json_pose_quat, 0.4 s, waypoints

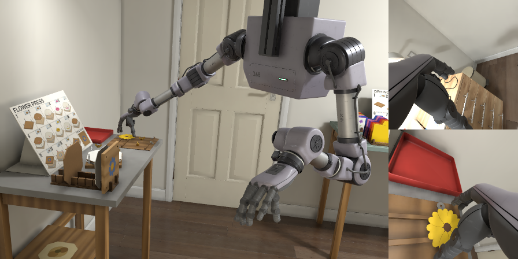R 209 -853 37, 0 0 -100, 29 -96 0, 96, tips 15 -9 124, 26 102 126, 5 102 125, -11 40 66, -27 38 59. L 419 324 179, 23 18 -96, -97 9 -22, 96, tips 15 12 123, 26 -105 124, 5 -106 125, -16 -106 122, -40 -102 103. Base. Camera 1008 841 606, -57 -77 -28, -81 58 6
{"right": {"position": [0.209, -0.853, 0.037], "rotation": [0.001, -0.989, -0.148, 0.000], "gripper": 0.096, "thumb": [0.015, -0.009, 0.124], "index": [0.026, 0.102, 0.126], "middle": [0.005, 0.102, 0.125], "ring": [-0.011, 0.040, 0.066], "little": [-0.027, 0.038, 0.059]}, "left": {"position": [0.419, 0.324, 0.179], "rotation": [0.148, -0.675, 0.723, -0.016], "gripper": 0.096, "thumb": [0.015, 0.012, 0.123], "index": [0.026, -0.105, 0.124], "middle": [0.005, -0.106, 0.125], "ring": [-0.016, -0.106, 0.122], "little": [-0.040, -0.102, 0.103]}, "base": [0.000, 0.000, 0.000]}

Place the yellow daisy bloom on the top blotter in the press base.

{"right": {"position": [0.209, -0.853, 0.022], "rotation": [-0.005, -0.989, -0.149, -0.002], "gripper": 0.095, "thumb": [0.015, -0.008, 0.124], "index": [0.025, 0.102, 0.126]}, "left": {"position": [0.419, 0.324, 0.180]}}
